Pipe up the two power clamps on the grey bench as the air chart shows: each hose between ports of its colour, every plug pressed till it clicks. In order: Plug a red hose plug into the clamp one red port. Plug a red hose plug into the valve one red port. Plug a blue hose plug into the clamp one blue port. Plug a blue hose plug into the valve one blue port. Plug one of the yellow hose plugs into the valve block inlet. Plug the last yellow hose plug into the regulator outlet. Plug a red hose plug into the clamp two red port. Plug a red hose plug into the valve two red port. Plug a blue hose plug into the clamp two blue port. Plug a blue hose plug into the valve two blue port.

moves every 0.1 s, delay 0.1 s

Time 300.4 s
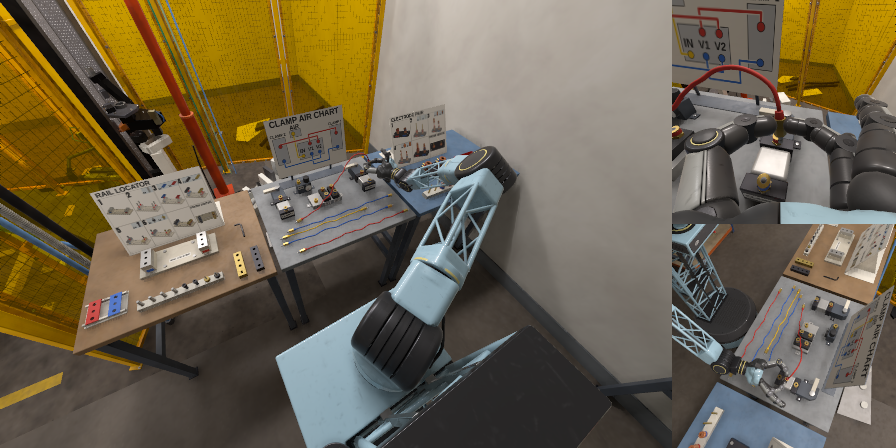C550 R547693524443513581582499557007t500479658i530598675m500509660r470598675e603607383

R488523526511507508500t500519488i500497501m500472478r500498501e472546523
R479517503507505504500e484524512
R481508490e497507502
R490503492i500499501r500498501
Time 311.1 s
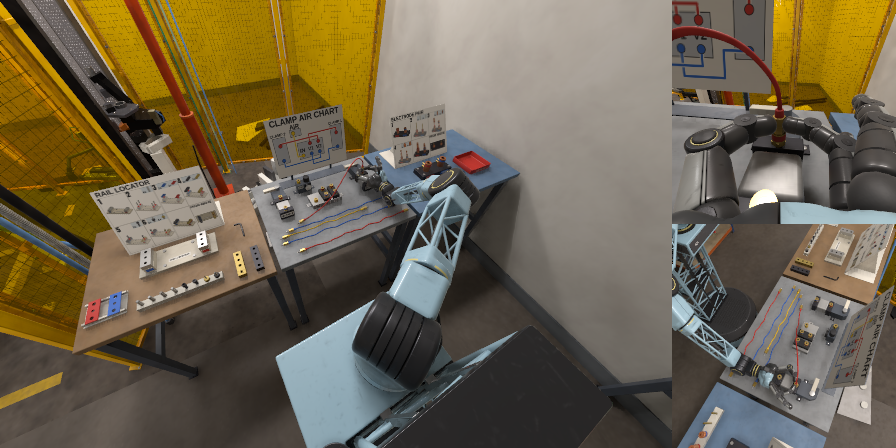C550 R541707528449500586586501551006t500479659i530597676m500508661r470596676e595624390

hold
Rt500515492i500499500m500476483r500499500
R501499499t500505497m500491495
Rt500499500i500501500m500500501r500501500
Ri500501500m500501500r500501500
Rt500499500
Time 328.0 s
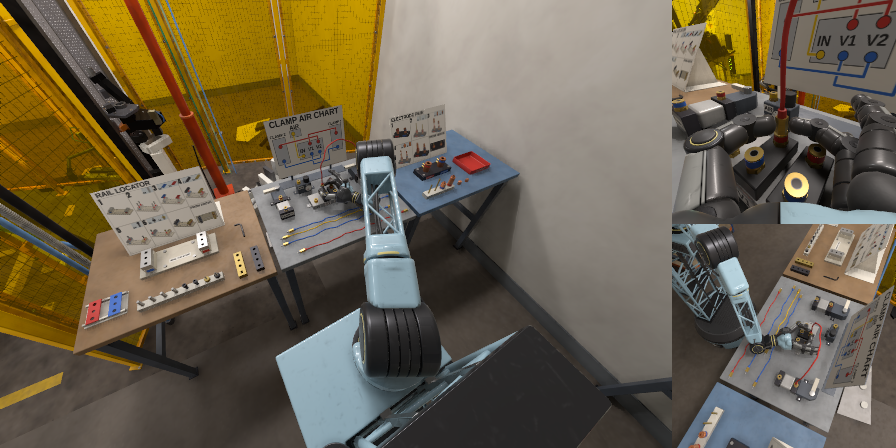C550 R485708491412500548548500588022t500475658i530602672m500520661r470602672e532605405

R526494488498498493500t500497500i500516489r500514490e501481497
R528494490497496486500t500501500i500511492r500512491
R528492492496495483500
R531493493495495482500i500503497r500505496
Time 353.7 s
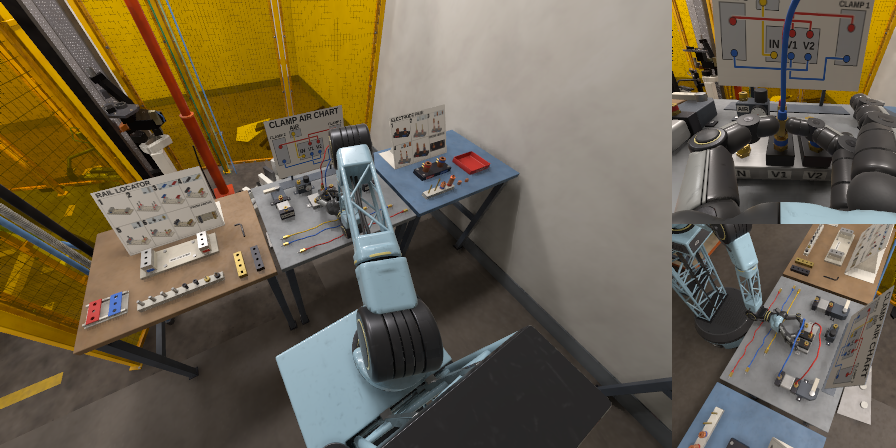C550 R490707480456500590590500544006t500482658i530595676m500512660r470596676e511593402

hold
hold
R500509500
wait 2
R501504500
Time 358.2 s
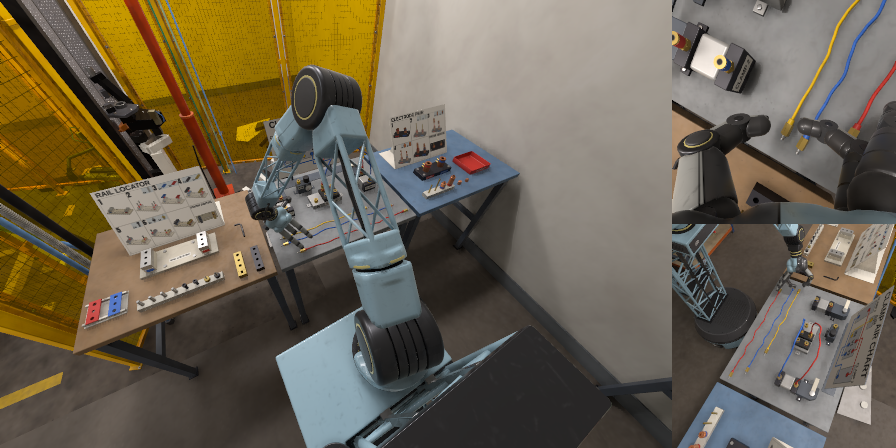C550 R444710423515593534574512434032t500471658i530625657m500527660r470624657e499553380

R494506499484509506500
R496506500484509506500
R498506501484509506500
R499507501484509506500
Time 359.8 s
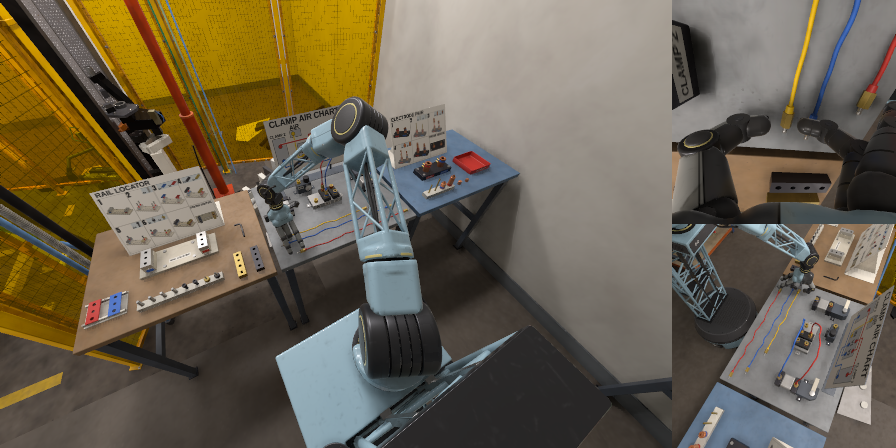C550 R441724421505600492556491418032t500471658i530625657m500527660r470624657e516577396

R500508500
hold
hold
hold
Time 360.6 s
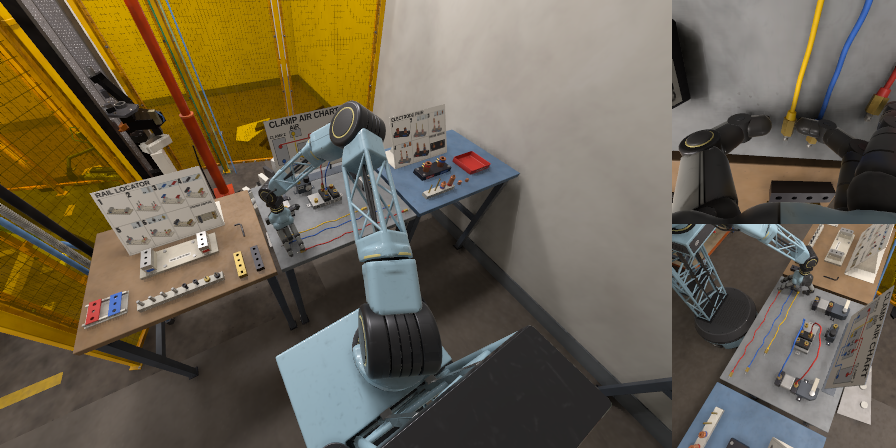C550 R441727421505600492556491418026t500474658i530625657m500523660r470624657e516578397

Rt500503500m500495500
Rt500503500m500495500
Rt500503500m500495500
Rt500504500m500494500
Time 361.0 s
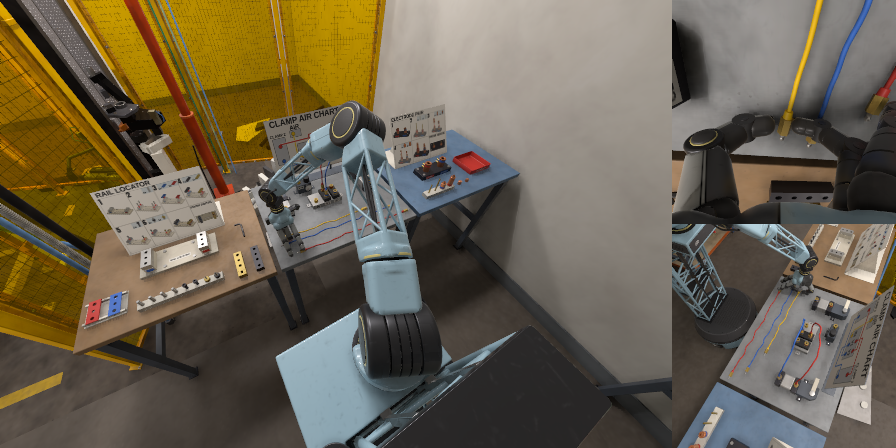C550 R441727421505600492556491418017t500478658i530625657m500518660r470624657e516578397

Rt500504500m500494500
Rt500504499m500494499
Rt500502498i500499501m500495497
Ri500497503r500497503
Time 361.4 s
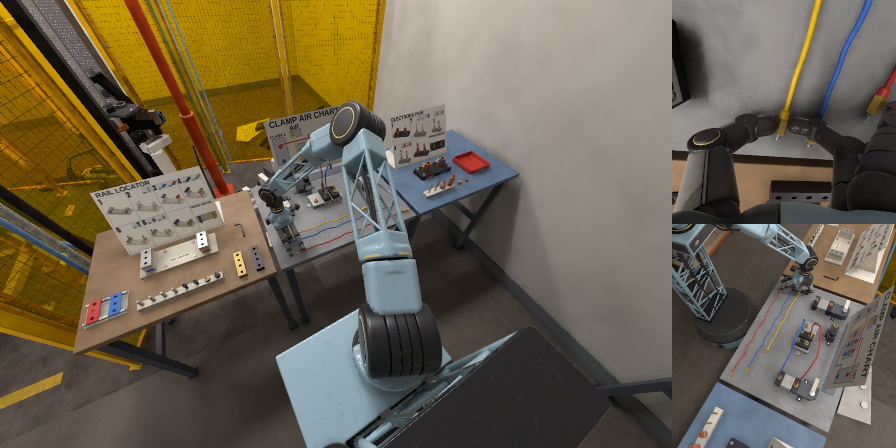C550 R441727421505600492556491418010t500480659i530625657m500513661r470624657e516578397

R500497500t500503498i500496503m500493496r500495504
R500490500t500504498i500496503r500494505
R500483500i500497502m500493497r500494505
R500481500t500505498i500495504r500496504
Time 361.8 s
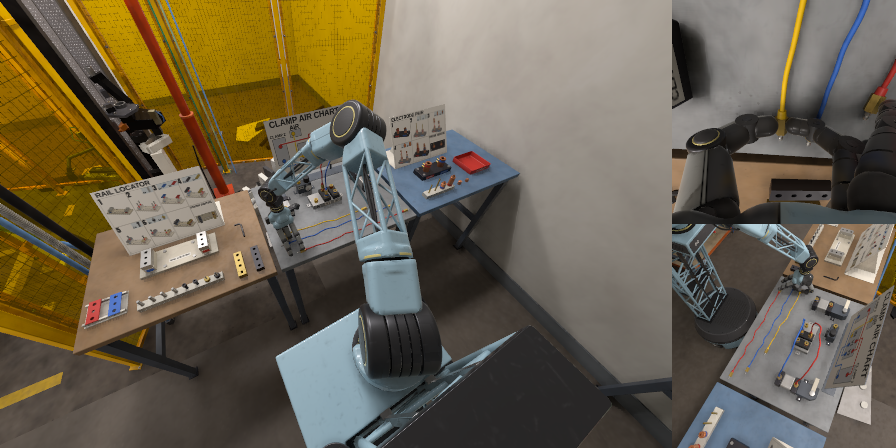C550 R441724421505600492556491417008t500481658i530620661m500512660r470619661e517575396

R500486500t500506498i500494504m500492496r500496503
Rt500506497i500495504m500491495r500498502
Rt500507497i500496503m500490495
Rm500489494r500499500
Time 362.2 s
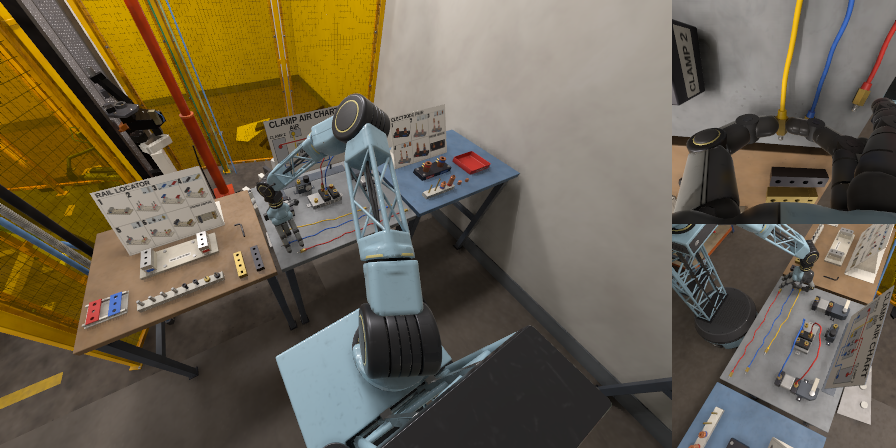C550 R441719421505600493556491418008t500481658i530615665m500512660r470616665e517573395

Rt500508496i500497502m500488493r500501499
R500496500503499498500
R500491500509496494500t500509495i500498502m500486492r500504497
R500487501513493490500
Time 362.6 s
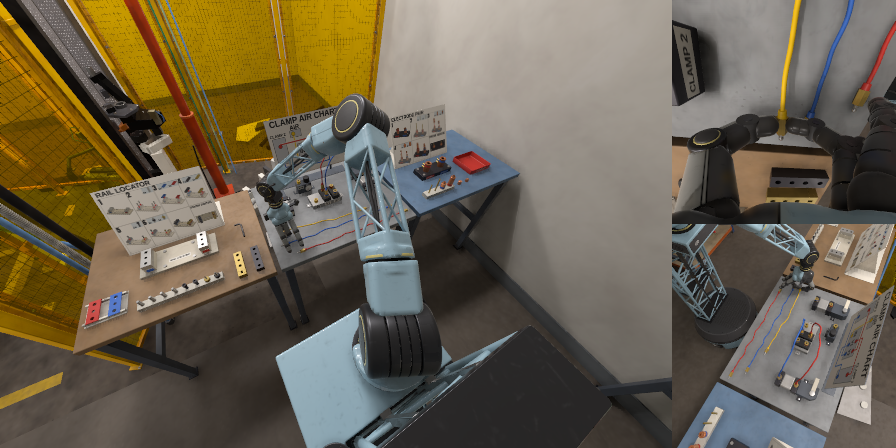C550 R441719421507600496557493418007t500482658i530612667m500512660r470613667e513569393

R501486503515493489500i500497502m500484491r500503498
R504487507515493489500t500510495i500499500
R507487510515493489500m500483490r500501499
R509488513515493489500t500511494i500498501r500499500
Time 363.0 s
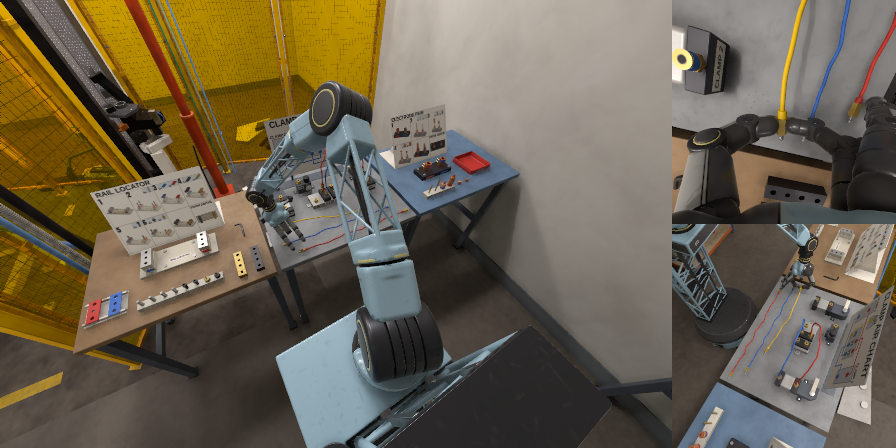C550 R443714424519597515564499423007t500482658i530609669m500512661r470615665e502561386

R510488516515494489500i500497502m500482489r500499501
R512489517515494489500t500512493i500496502m500481488r500496503
R513490520516493489500
R515491522516493489500t500513493i500498501m500480487r500499501
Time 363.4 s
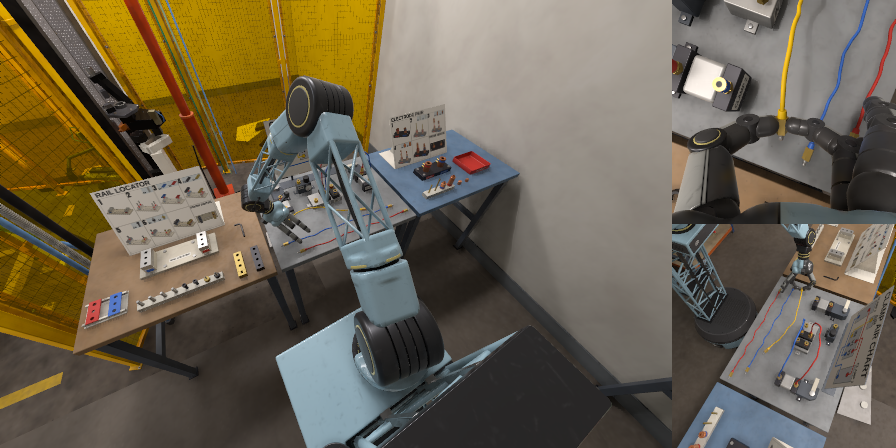C550 R447709430531588537571505430007t500482658i530607670m500512661r470615665e491556379

R516493523516494489500
R517493524516494489500t500514492i500498502m500478486r500503497
R517494525516493489500
R517496526516493490500i500497502m500477484r500501499
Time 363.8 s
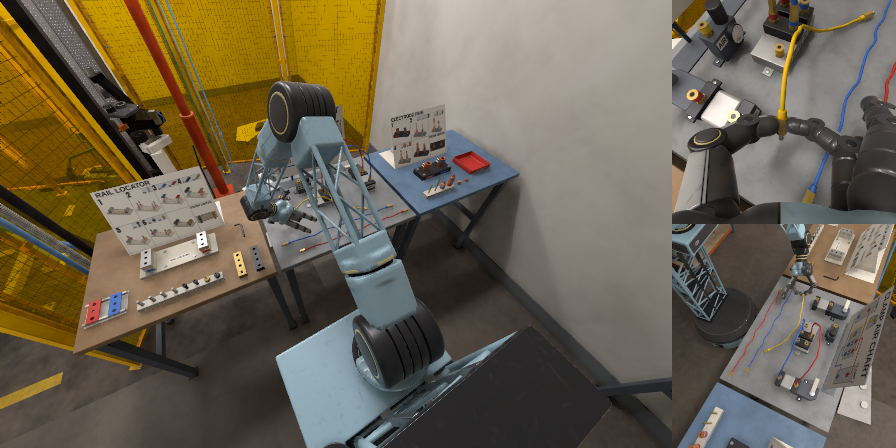C550 R455705442539569561580508440007t500482658i530605671m500512661r470610669e480557375

R518497527516494490500
R518498527516494489500t500515491i500498501m500476483r500504497
R519499526516494489500i500498501m500475483r500503498
R518500526516494489500
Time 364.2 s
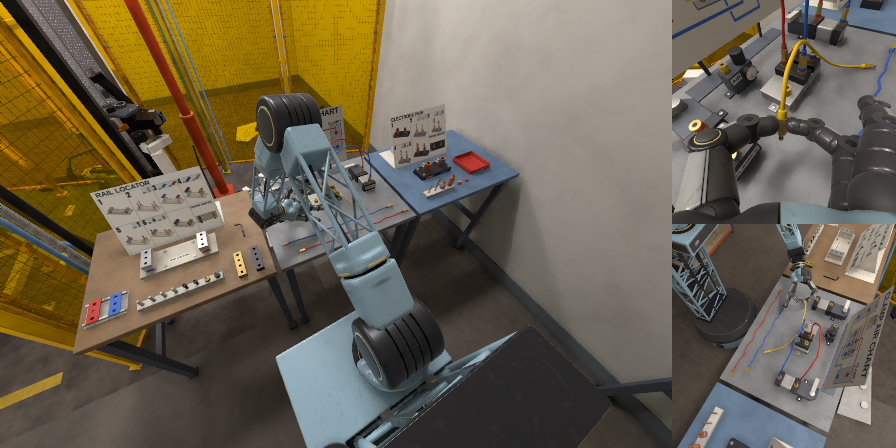C550 R462703454541548577586508450007t500482658i530602673m500512661r470608670e473565376

R519502526517494490500t500516490i500497501m500474482
R518504525517493490500i500497501m500473481r500502498
R517504524516493489500t500517489i500497501m500473480r500501499
R516504523516494489500
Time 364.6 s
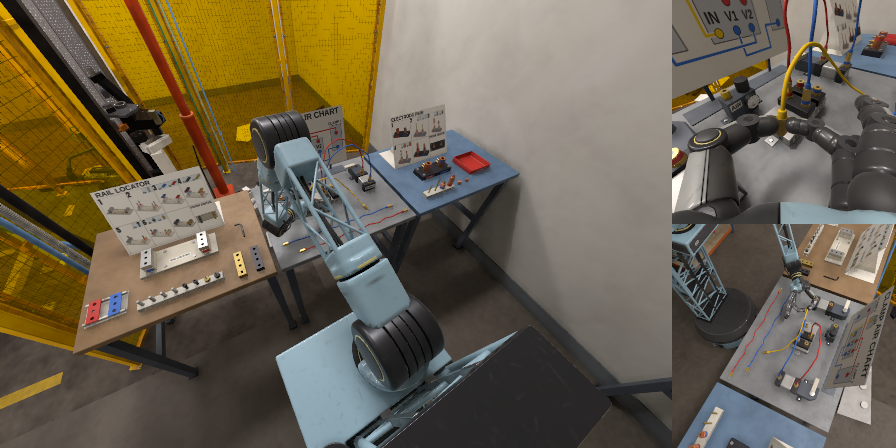C550 R469703464539527588591506458007t500482658i530599674m500512661r470608670e468575378

R516506522516494490500t500518489i500498501m500472479r500503498
R513506517513495492500
R507503508t500519488i500498501m500471478r500503498
hold
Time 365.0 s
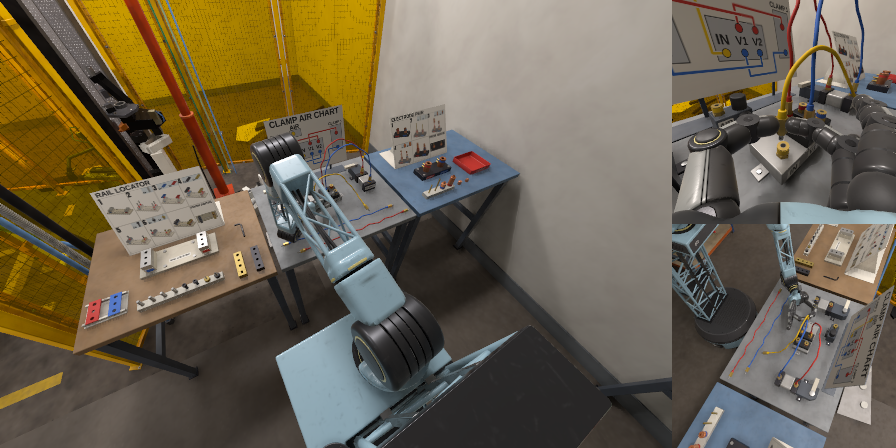C550 R476705474533501594594500467006t500482659i530597675m500512661r470605672e463592381

hold
hold
hold
R502507501501500499500
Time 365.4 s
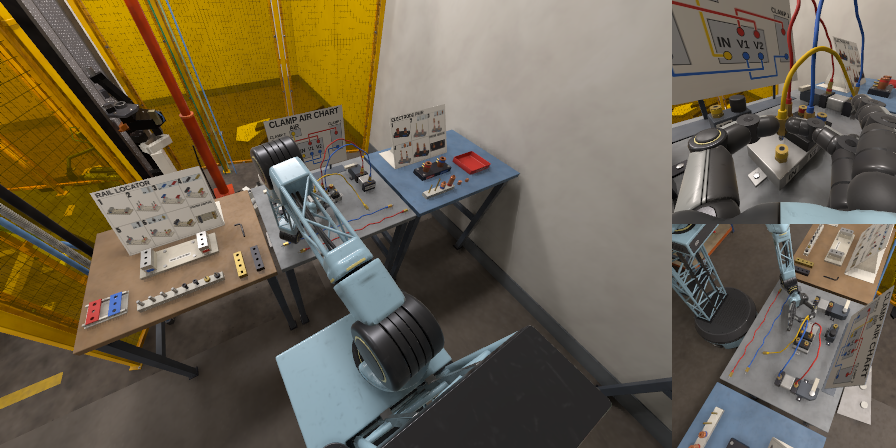C550 R476705474533501594594500467006t500482659i530596675m500512661r470605672e463592381

R503513501
R503514501500500499500i500498501
R501508500
R501507499
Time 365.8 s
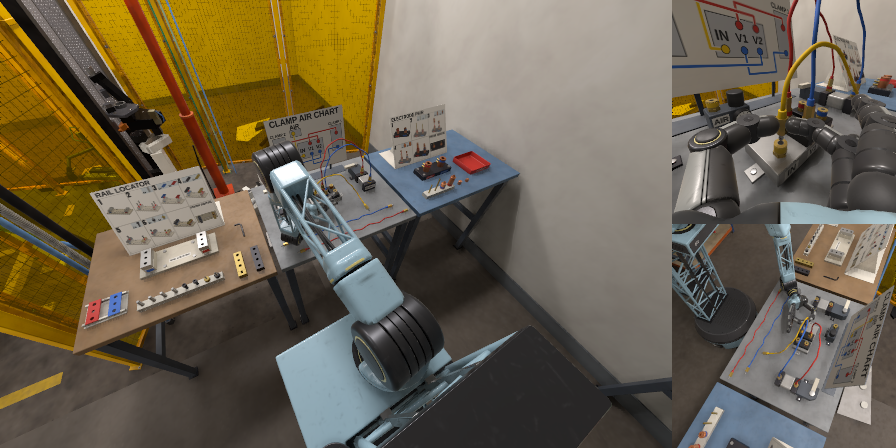C550 R477709474533500594594499467006t500482659i530595676m500512661r470605672e463597383

R500507500
R501507500
R501507500
R501508500
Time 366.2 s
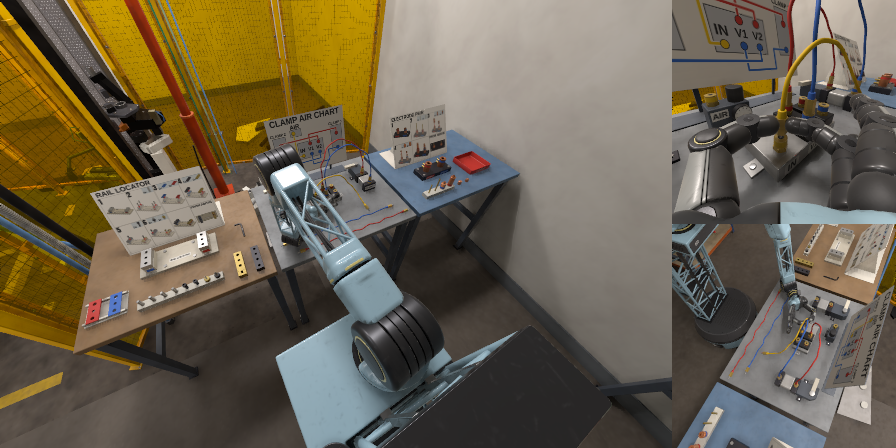C550 R477712474533500594594500467006t500482659i530594676m500511661r470605672e462599383

R501509500
R501510500
R501512500
hold
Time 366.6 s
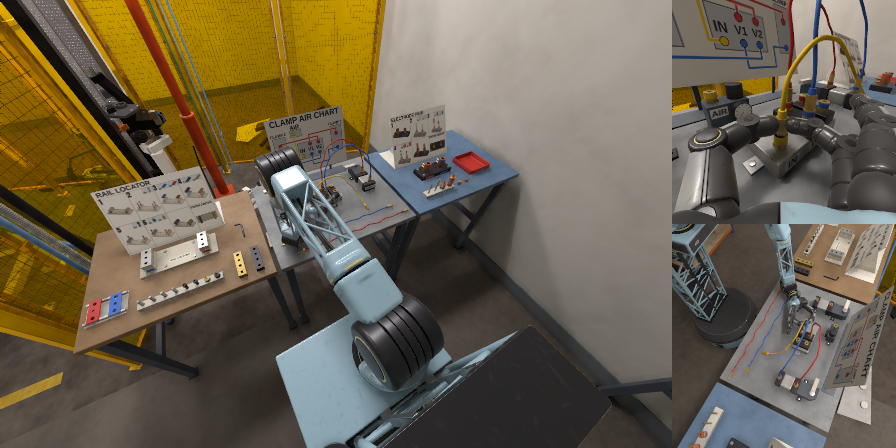C550 R476714474533499594594500467006t500482659i530594676m500511661r470605672e462601384

hold
R501503500
R500499501
hold
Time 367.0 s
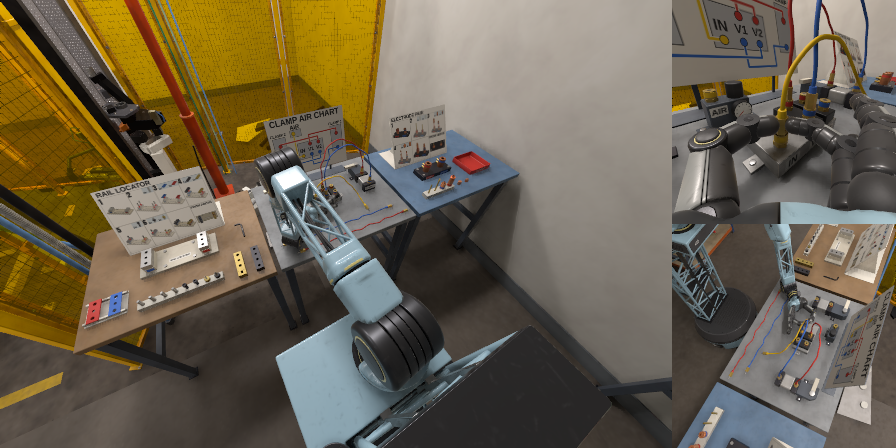C550 R476713474533500594594500467006t500482659i530594676m500511661r470605672e462601383

R501499501
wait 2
Rt500510494m500484490r500501499
R501500501t500501500m500499500r500501500
Rt500499500m500501500
Rt500499500r500502499
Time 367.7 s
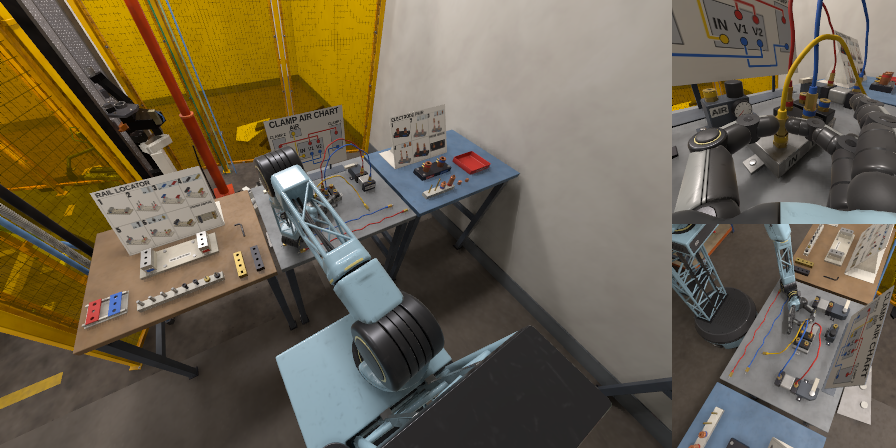C550 R476713474533500594594499467007t500482659i530594676m500512661r470604673e462601383

Rt500498500m500501500
Ri500502499m500502500r500501500
Rt500495500i500504498m500506500r500502499
R500500499t500491499i500515492m500511499r500509493
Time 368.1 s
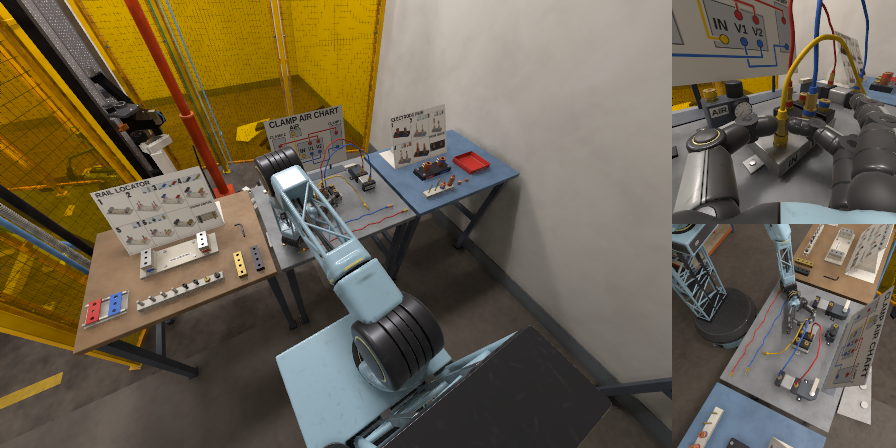C550 R477713474533500594594499467011t500480658i530595676m500514661r470606672e462601383

R496498489t500487500i500520488m500512500r500511492
R493496479499499499500t500492500i500519488m500509500
R498495477496494497500t500498500i500515489m500504500r500511491
R506496482492489495500i500509493r500509493
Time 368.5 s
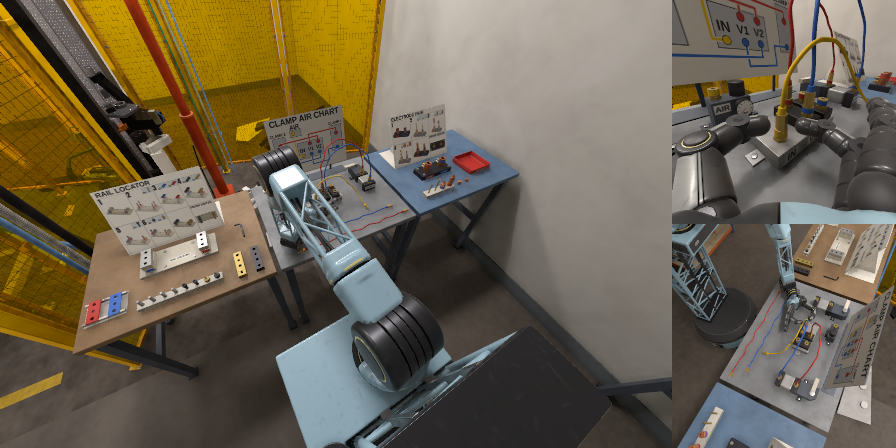C550 R475713469531501595595498469033t500469658i530616664m500526660r470616664e461597381

R513496487489487494500t500502500i500506495
R516496488488486493500i500504497r500503497
R519495489489486493500
R522495491489486493500r500503497
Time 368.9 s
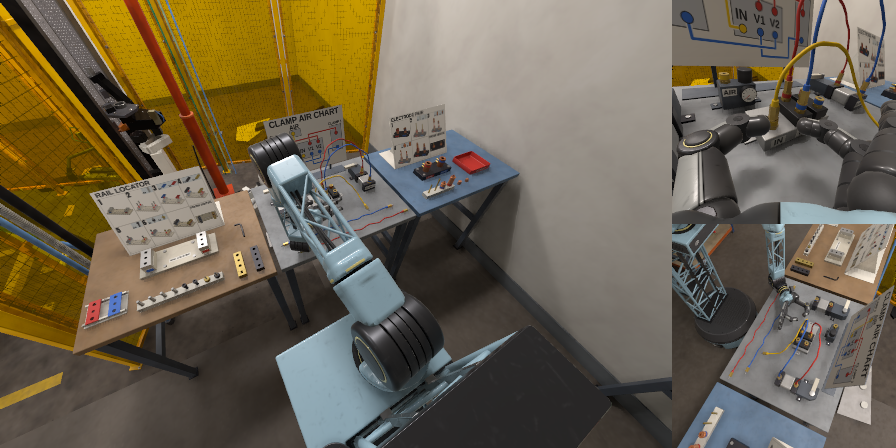C550 R479711463515512598598487486032t500471658i530624658m500526660r470623659e463588380

R525495493489485493500
R528494494488485493500
R531494495488486493500
R533494497489486492500r500504496
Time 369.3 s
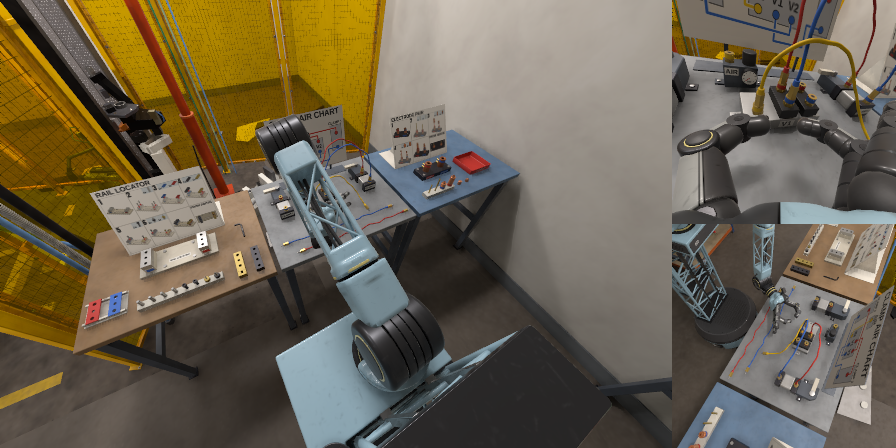C550 R490709459494530595596476514032t500471658i530625657m500526660r470622659e475574381

R535494499489485492500
R538493501489485493500e535475504
R540493501488485493500r500503497
R540494503489485492500
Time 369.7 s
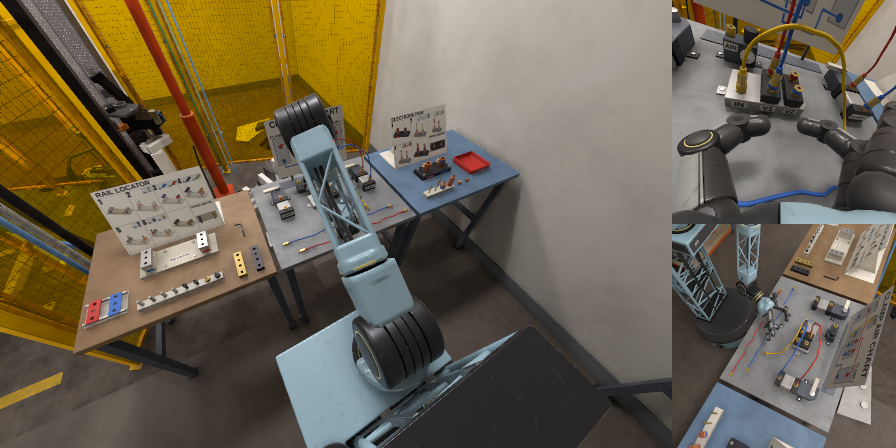C550 R504707458479545587587469538032t500471658i530625657m500526660r470622660e489564383

R542494504489485492500r500503497
R543494505489485492500e539482501
R543494507489485492500e536484500
R543495508489485492500r500503497e534488501
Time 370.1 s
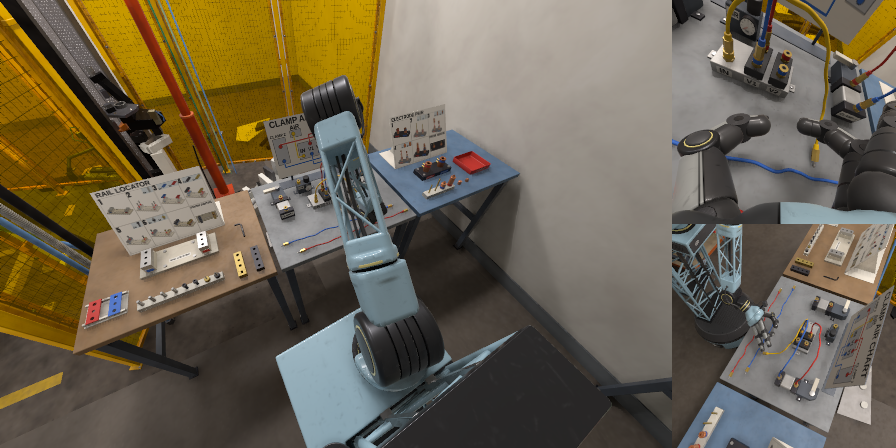C550 R522705459468561572573467560032t500471658i530625657m500526660r470621660e504557384

R543495508489486492500e531491502
R541496508489486492500e526496503
R539497509489486491500r500503497e520501504
R537499509489485491500e514507506
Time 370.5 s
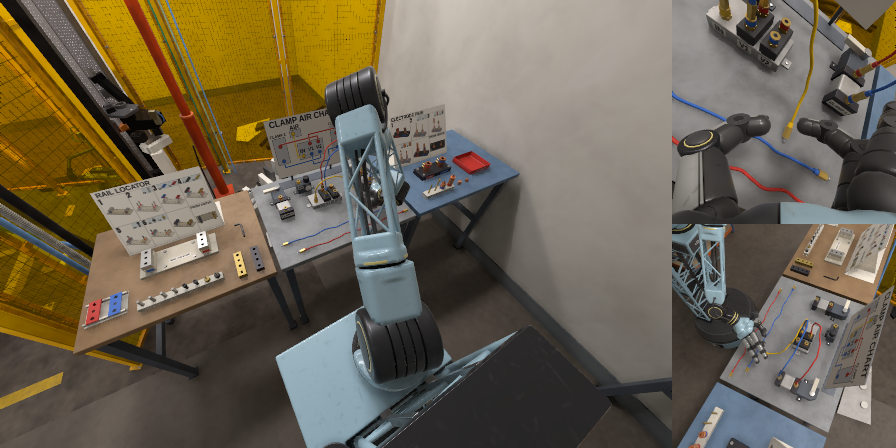C550 R539704462462575554554470579032t500471658i530625657m500526660r470620661e516555386

R534500509489486491500r500503497
R531502509489486490500r500503497
R527503508489486490500r500503497
R523505507489486490500r500503497
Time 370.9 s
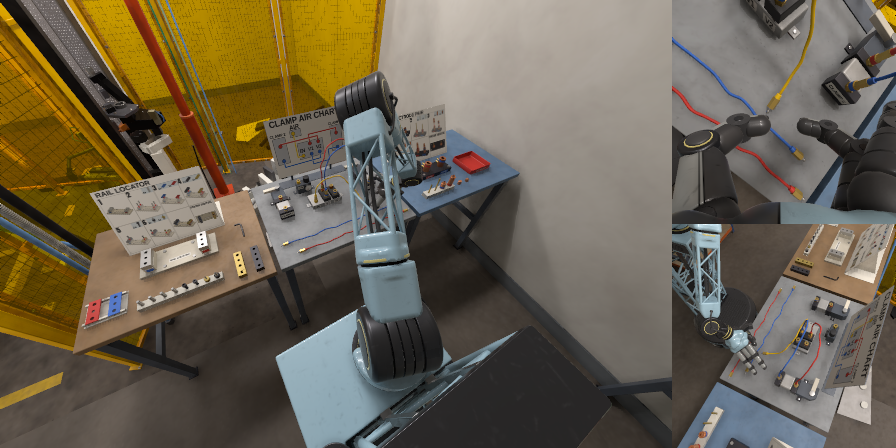C550 R552704465463586536535477591032t500471658i530625657m500526660r470618663e518559388

R518506508490487490500
R512508507490487490500r500505496
R506510506490487490500
R501511505490487491500r500505496
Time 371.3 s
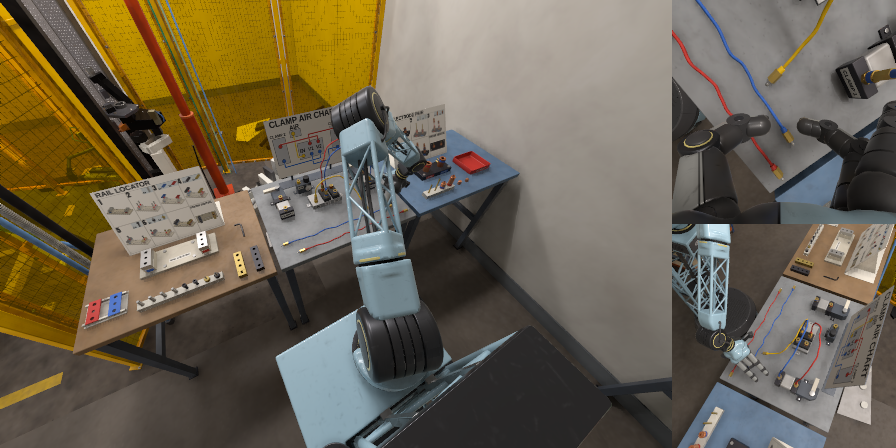C550 R562708468472595512510490599032t500471658i530625657m500526660r470617663e514572395

R499507503494492494500r500505496
Rr500504496
hold
Rr500504496
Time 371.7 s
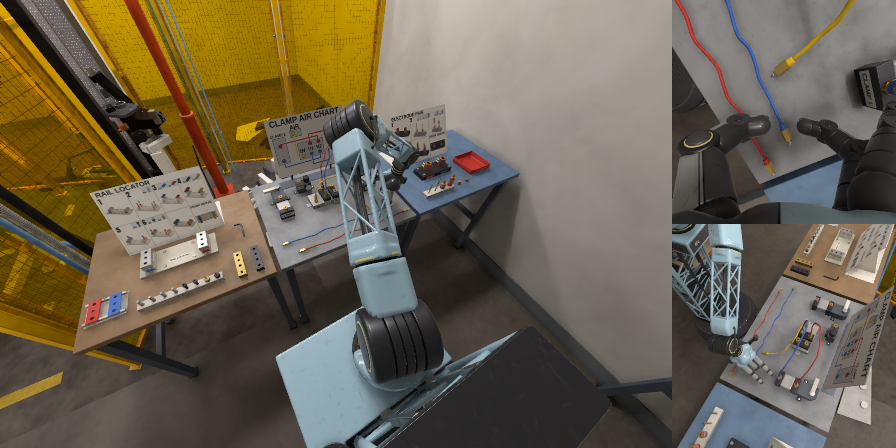C550 R562710469478598503500497600032t500471658i530625657m500526660r470621660e512577396

hold
hold
R495501498501507500500
R489502496502515500500
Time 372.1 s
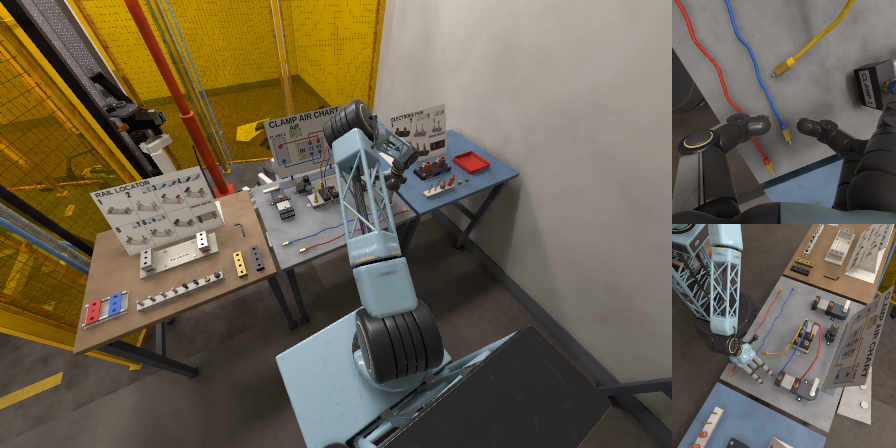C550 R562710469478598504502497600032t500471658i530625657m500526660r470621660e511576396

R484501496503518500500
R482500496502518500500
R481499497501518500500
R478498499500517500500
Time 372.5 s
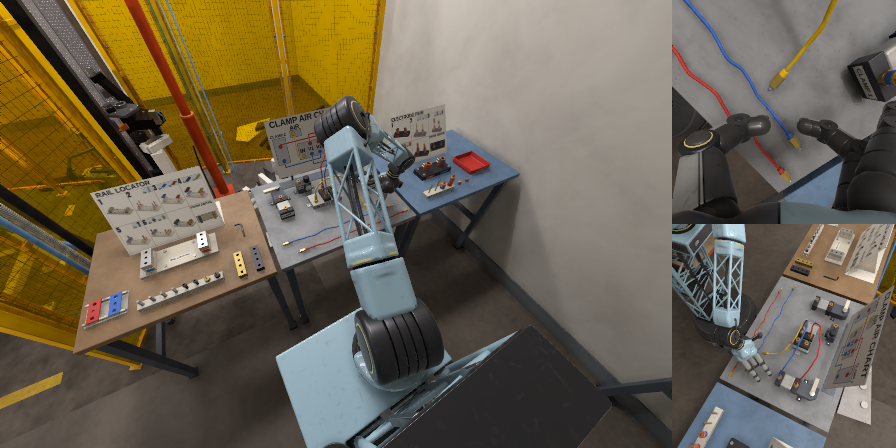C550 R555711467480597512528494596032t500471658i530625657m500526660r470621660e502573392

R477498499499517499500
R478501500498517498500
R483507502496517497500
R487511503495515497500
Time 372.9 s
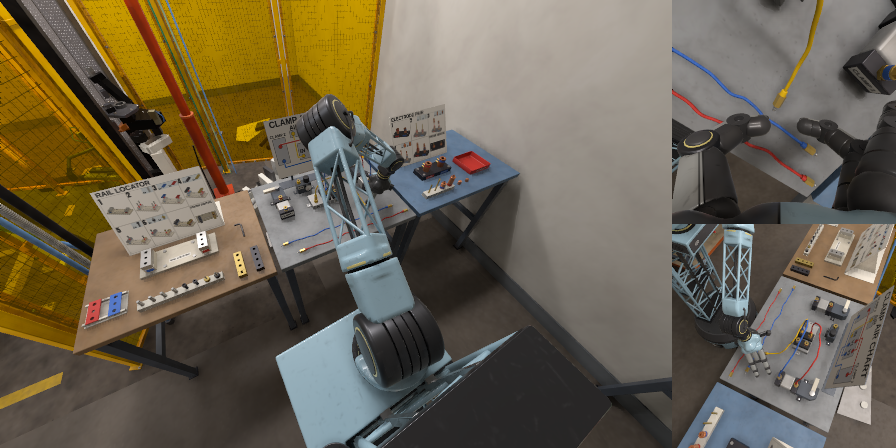C550 R547710467485598515549494587032t500471658i530625657m500526660r470621660e494572389

R494508502497509498500
R498503500499503499500
hold
hold
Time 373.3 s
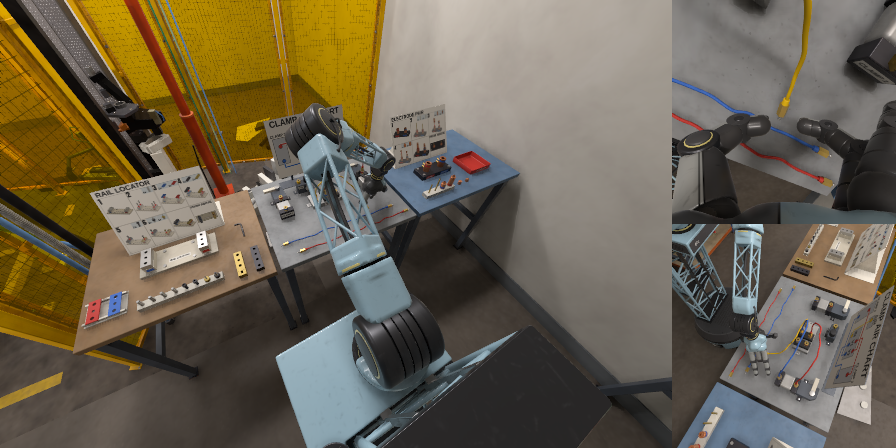C550 R543713468490599512561497579032t500471658i530625657m500526660r470621660e487577389

R499508501501506502500
R499515501503513504500
R500519501504516504500r500505496e506503504
R499518501504514504500
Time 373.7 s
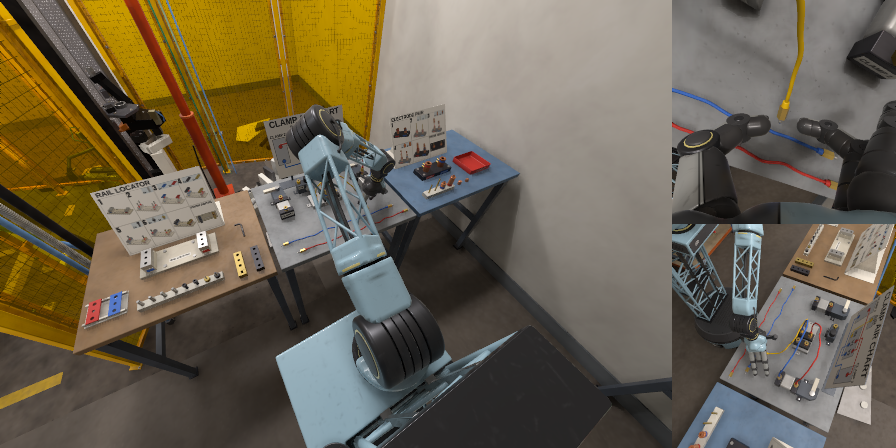C550 R543718468488598516571497571032t500471658i530625657m500526660r470622660e489578390

R498516501503509502500r500503497
R498515502
R498512503500500500500
R499510502
